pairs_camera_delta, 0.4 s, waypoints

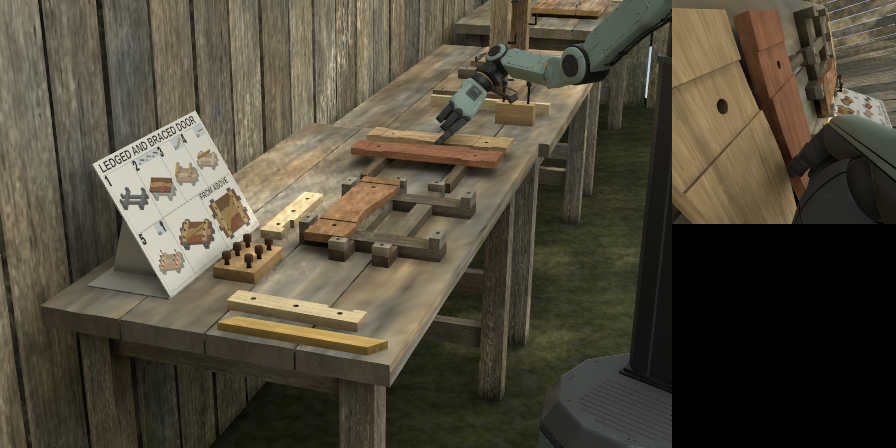R 303 -248 2897, -58 67 47, -32 35 -88, 71, tips 19 -7 149, 19 114 151, 8 52 89, -13 49 79. Base. Camera 870, -1 -93 -36

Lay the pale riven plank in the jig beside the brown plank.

position x=+0 y=+7 z=+3 rotation rx=+0.0 ry=+0.1 rz=+0.0 grip=-5 thumb thumb_x=+0 thumb_y=+8 thumb_z=-1 index index_x=+0 index_y=+8 index_z=-2 middle middle_x=+0 middle_y=+0 middle_z=-1 ring ring_x=+0 ring_y=+0 ring_z=+0 | base forward=+0 left=+0 turn_left=+0.0
